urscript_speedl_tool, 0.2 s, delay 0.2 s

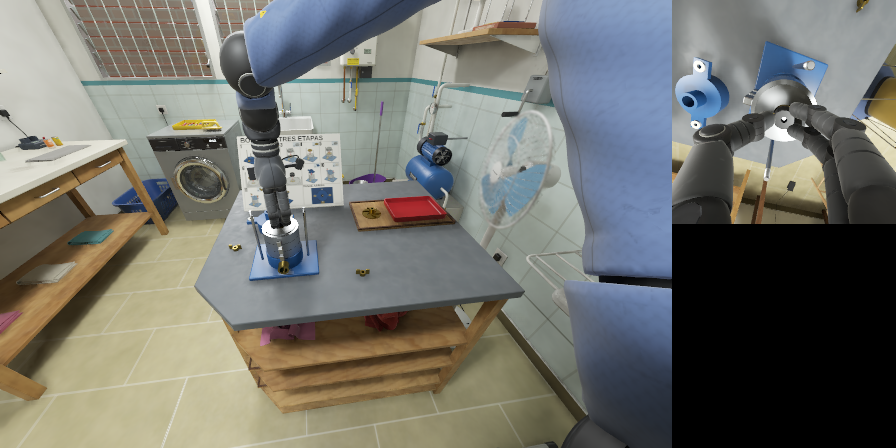R -158 344 507, 0 100 0, 38 0 -93, 16, tips 0 -23 176, 15 16 178, -15 15 178. Base. Head -12 36. Camera 507, 0 58 81, 100 0 0

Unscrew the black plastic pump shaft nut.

speedl(in_tool([-0.003, 0.001, 0.000, 0.01, 0.02, -1.89]), a=5)
rq_move(253)
set_thumb([0.000, 0.000, 0.000])
set_index([0.000, 0.000, 0.000])
set_middle([0.000, 0.000, 0.000])
set_base([0.000, 0.000, 0.00])
set_head([0.00, 0.00])
